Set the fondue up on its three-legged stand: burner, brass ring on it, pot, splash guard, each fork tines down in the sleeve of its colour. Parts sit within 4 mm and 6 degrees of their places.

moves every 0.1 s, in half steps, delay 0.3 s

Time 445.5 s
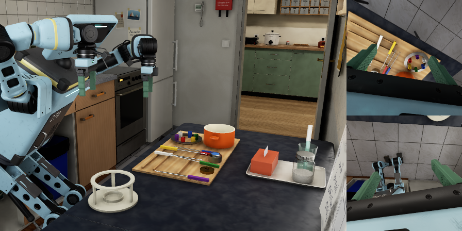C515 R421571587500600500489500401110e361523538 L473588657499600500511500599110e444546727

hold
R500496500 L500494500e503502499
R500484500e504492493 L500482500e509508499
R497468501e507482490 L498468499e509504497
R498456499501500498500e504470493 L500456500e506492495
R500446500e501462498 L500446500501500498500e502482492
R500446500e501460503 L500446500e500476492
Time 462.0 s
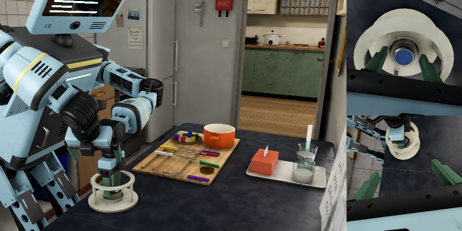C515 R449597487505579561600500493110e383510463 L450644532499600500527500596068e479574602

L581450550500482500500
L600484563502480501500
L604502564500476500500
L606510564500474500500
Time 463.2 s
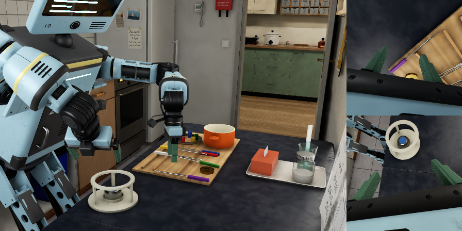C515 R449597487505579561600500493110e383509463 L504628566499600500480500598068e496562641

L598508562501482498500
L581508550500486500500
L558508537500490500500
L530504518
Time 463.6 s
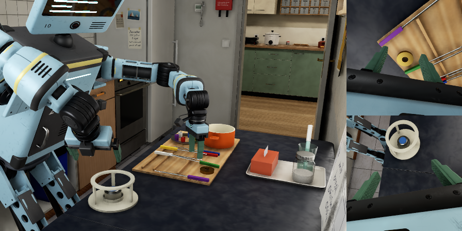C515 R449597487505579561600500493110e383509463 L527630581500600500464500593068e496563650

L509500505
hold
hold
L497526501501500498497
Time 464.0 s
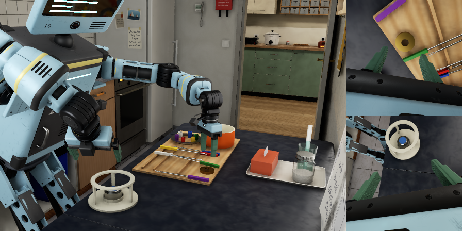C515 R449597487505579561600500493110e383509463 L537632587499600500459500591068e496564651

L495554503501502498497e500518494
L496570501
L498572499
L500560500
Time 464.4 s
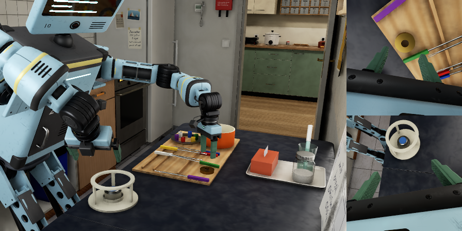C515 R449597487505579561600500493110e383509463 L537635588500600500459500591065e496565651

L500540500
L500518500
hold
hold
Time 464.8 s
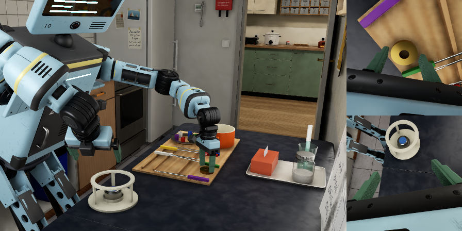C515 R449597487505579561600500493110e383509463 L536649588500600500460500591065e495571649

L500500500500500500484
hold
hold
hold
hold
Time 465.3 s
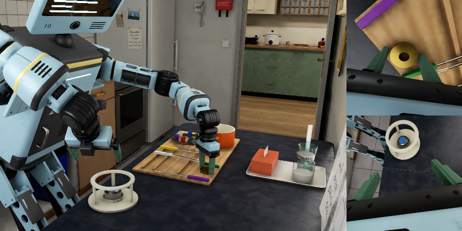C515 R449597487505579561600500493110e383509463 L536651588501600500460500591059e494572648

hold
L500474500500502500500
L495446496500506500500
L472428483500512500500
L444426466500520500500
L421446450500528500500
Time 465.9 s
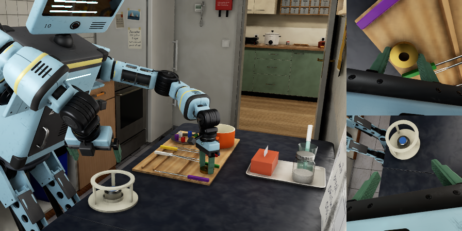C515 R449597487505579561600500493110e383510463 L536649588501600500460500592057e495571649

L406470439502532501500
L399484435502532501500
R500500500 L399486433499534502500
L399486435499536502500
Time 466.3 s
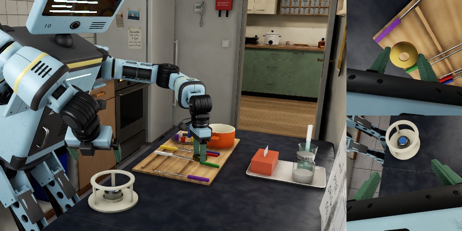C515 R449597487505579561600500493110e383509463 L525634581501600500474501597057e496564651

L399484435500538500500e496488446
L397484434500538500500
L399484435502538501500
L399486435502536501500
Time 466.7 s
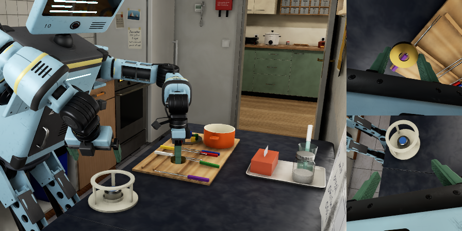C515 R449597487505579561600500493110e383509463 L503631566501600500500500600057e496563642

L399486435499534502500
L399486435499534502500
L401486436500532500500
L403486436500528500500
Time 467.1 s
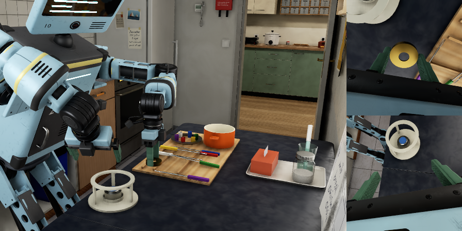C515 R449597487505579561600500493110e383509463 L481627552501600501529499596057e493561627

L409492442500524500500
L439510462498518499500
L470526482497510501500
L493522496499504502500
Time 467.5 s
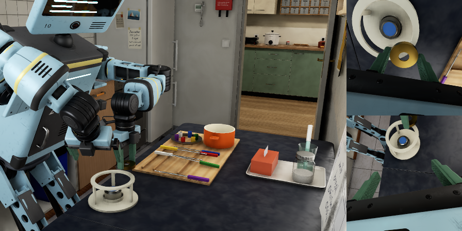C515 R449597487505579561600500493110e383509463 L459624537501600501551499586057e486561609

hold
hold
L500500500
L500504500
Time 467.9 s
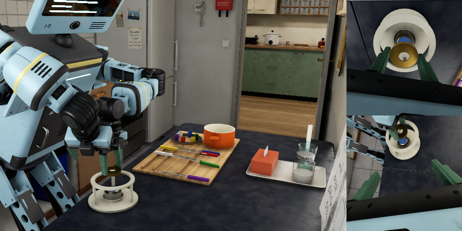C515 R449597487505579561600500493110e383509463 L450628532500600500559500581057e482563602

L499522502
L497542503
L497552501
L500552500
